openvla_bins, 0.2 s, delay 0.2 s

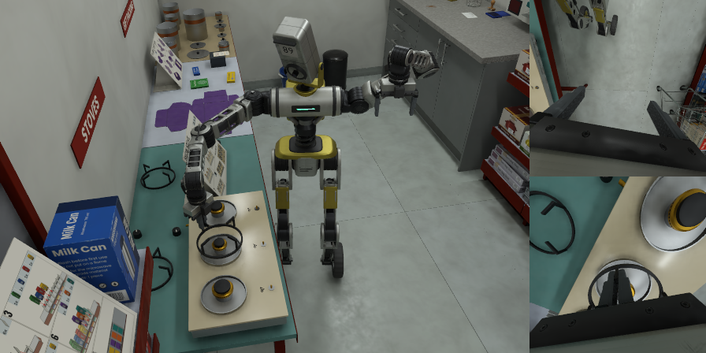R -229 179 1616, 6 79 61, 60 -52 61, 5. L 460 -230 1553, 6 79 61, 100 -1 -9, 110. Base. Camera 1285, -6 -79 -61

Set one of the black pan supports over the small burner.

128 138 135 128 128 128 1 128 128 128 128 128 128 255 128 128 128
